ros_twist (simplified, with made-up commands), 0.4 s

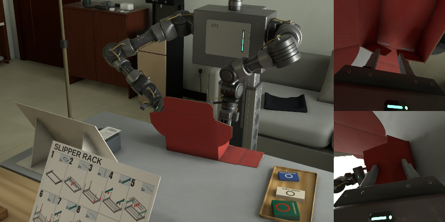R 450 -121 855, 48 77 -43, 2 -49 -87, 67. L 438 123 849, 16 -5 -99, -99 -6 -15, 50. Base. Camera 2063 701 1684, -82 -43 -39, -47 88 1

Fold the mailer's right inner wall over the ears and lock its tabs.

right_twist: {linear: {x: 0.005, y: 0.025, z: -0.006}, angular: {x: -0.66, y: -0.02, z: 0.01}}
right_gripper: {position: 0.067}
left_twist: {linear: {x: -0.022, y: -0.003, z: -0.025}, angular: {x: -0.01, y: 0.52, z: -0.07}}
left_gripper: {position: 0.039}
cmd_vel: {linear: {x: 0.000, y: 0.000}, angular: {z: 0.000}}
